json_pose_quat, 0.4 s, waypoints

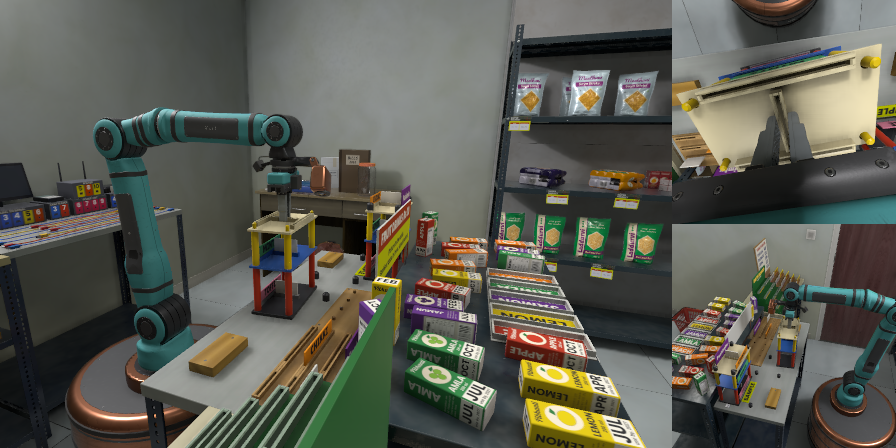R 436 274 242, 0 0 -100, -64 77 0, 12. Base. Camera 1304 -169 458, -79 56 -24, 57 82 1
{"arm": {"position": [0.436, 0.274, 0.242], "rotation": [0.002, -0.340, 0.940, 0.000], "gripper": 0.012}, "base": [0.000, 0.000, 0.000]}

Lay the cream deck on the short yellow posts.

{"arm": {"position": [0.436, 0.274, 0.241], "rotation": [0.001, -0.340, 0.941, 0.000], "gripper": 0.029}}
